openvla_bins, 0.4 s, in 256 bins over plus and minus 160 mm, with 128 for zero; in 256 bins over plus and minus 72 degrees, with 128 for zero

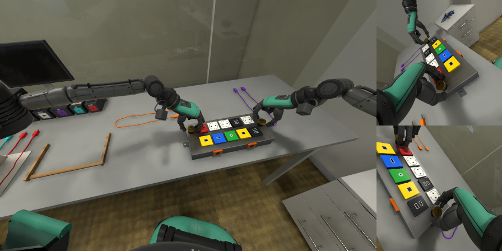R 310 -21 523, 3 66 75, -64 -57 52, 34, tips 15 22 124, 24 71 126, 6 71 125, -10 41 66, -22 39 60. L 10 11 512, 3 66 75, -99 11 -6, 34, tips 15 -22 124, 24 -70 125, 6 -71 125, -10 -40 66, -21 -39 60. Base. Head 12 40. Camera 1263, -3 -66 -75

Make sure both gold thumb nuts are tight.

128 129 129 127 109 106 87 128 129 128 128 127 128 128 128 128 128 128 128 128 128 128 128 129 128 126 94 89 88 128 127 128 128 128 128 128 129 128 128 128 128 128 128 128 128 128 128 128 128
